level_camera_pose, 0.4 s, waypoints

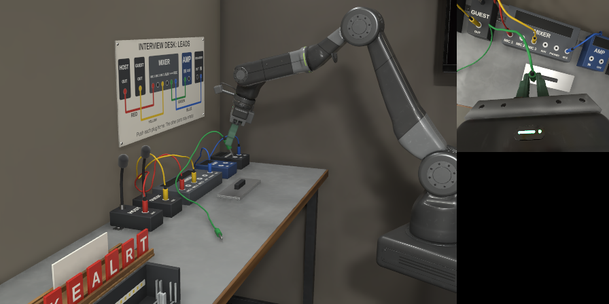R 4 356 1705, -32 94 8, 3 -8 100, 13. Base. Camera 1342, 0 22 97, 100 0 0
R501589676468594508503492600013 B500500500

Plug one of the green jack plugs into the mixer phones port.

R484606701432572515521500598000
